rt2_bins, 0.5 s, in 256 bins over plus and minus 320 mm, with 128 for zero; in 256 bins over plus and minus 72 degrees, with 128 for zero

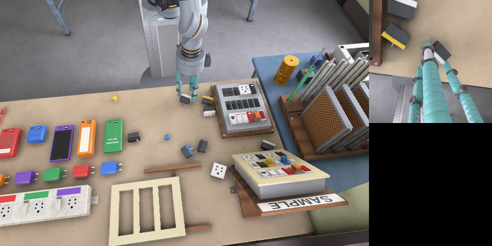R 528 52 34, 10 -4 -99, 85 -51 11, 52. Base. Camera 1080 -36 773, -49 7 -87, 13 99 1

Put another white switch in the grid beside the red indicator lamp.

0 139 165 145 178 146 98 169 128 128 128
